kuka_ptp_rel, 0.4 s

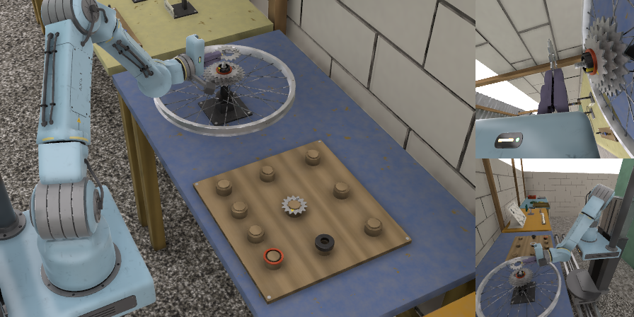R joints -69 51 -27 108 62 -64 -72, 572 410 1001, 98 19 -7, -7 0 -100, 1. Torso joints 536. Base. Camera -16 -909 1949, 33 66 -67, 89 -45 -1

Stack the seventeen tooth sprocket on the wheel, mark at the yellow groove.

PTP_REL {A1 0.16, A2 1.48, A3 1.37, A4 -1.25, A5 1.45, A6 -1.11, A7 -0.20}
GRIP(0.0)
